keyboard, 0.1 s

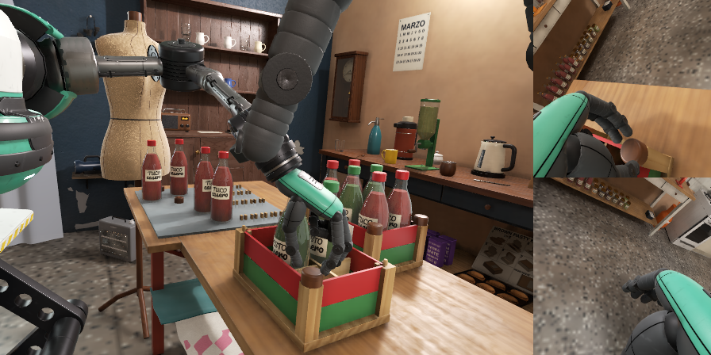R 58 9 120, -1 100 1, 100 1 -4, 96, tips 15 -12 123, 21 106 124, 4 106 125, -13 107 122, -28 104 102. L 81 223 475, 0 100 0, -96 0 27, 27, tips 15 -25 124, 24 -67 125, 6 -68 125, -10 -40 64, -22 -40 56. Base. Camera 368, 1 21 98, 100 -6 0

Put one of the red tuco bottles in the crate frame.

L> a1 r15 w1 z5 thumb 0 3 0 index 0 -3 0 middle 0 -4 0 ring 0 -1 1
